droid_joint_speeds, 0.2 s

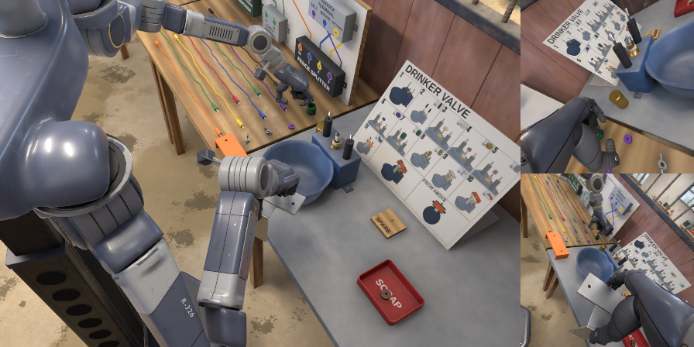R joints 57 51 -95 127 42 -73 20, 365 -64 233, 0 0 -100, 71 71 0, 83, tips 15 -2 125, 24 96 126, 6 96 126, -10 43 56, -22 42 51. L joints 65 65 -102 66 90 -36 -31, 555 352 92, 0 0 -100, -90 43 0, 19, tips 17 -23 106, 17 -70 107, 7 -43 74, -10 -40 66, -22 -39 59. Torso joints 720. Base. Camera 215 -581 978, 15 61 -78, 97 -25 -1

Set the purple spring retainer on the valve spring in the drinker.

[-0.01, 0.00, 0.01, 0.01, 0.00, -0.01, 0.01, 0.29, 0.000, 0.000, 0.000, 0.000, 0.000, 0.000, 0.000, 0.000, 0.000, 0.000, 0.000, 0.000, 0.000, 0.000, 0.000, -0.14, -0.36, 0.04, -0.47, 0.12, 0.17, -0.49, 0.80, 0.000, 0.000, 0.000, 0.000, 0.000, 0.000, 0.000, 0.000, 0.000, 0.000, 0.000, 0.000, 0.000, 0.000, 0.000, -0.002, 0.000, 0.000, 0.00]
